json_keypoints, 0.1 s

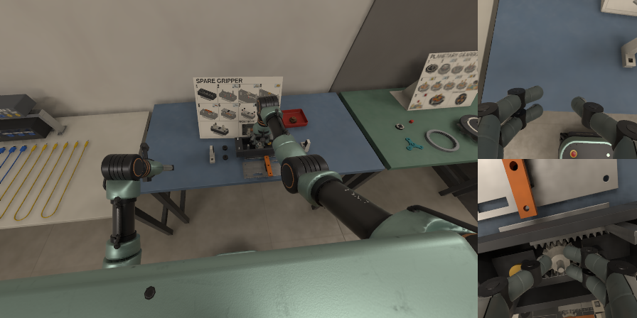R 635 -164 860, 0 0 -100, 17 99 0, 13, tips 0 -15 145, 12 15 146, -12 17 146. L 482 260 947, 48 0 -88, 0 -100 0, 31, tips 0 24 145, 12 -24 146, -12 -24 146. Base. Camera 123 -6 1530, 54 -5 -84, -10 -100 0
{"right": {"points": [634.3, -164.7, 979.8, 632.1, -180.7, 859.7, 637.6, -148.0, 859.8], "thumb": [0.0, -14.7, 145.4], "index": [11.5, 14.5, 146.1], "middle": [-11.5, 16.6, 146.4]}, "left": {"points": [424.6, 260.0, 1052.8, 481.9, 234.5, 947.3, 481.9, 285.6, 947.4], "thumb": [0.0, 24.3, 144.8], "index": [11.5, -23.9, 146.2], "middle": [-11.5, -23.8, 146.2]}, "base": [0.0, 0.0, 0.000]}

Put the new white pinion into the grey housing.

{"right": {"points": [634.5, -164.5, 979.6, 631.8, -183.7, 859.5, 638.4, -144.2, 859.7], "thumb": [0.0, -18.0, 145.5], "index": [11.5, 18.5, 146.1], "middle": [-11.5, 20.6, 146.4]}, "left": {"points": [425.0, 260.0, 1052.7, 482.2, 234.5, 947.2, 482.2, 285.9, 947.3], "thumb": [0.0, 24.0, 144.8], "index": [11.5, -23.8, 146.1], "middle": [-11.5, -24.0, 146.1]}, "base": [0.1, 0.0, 0.000]}
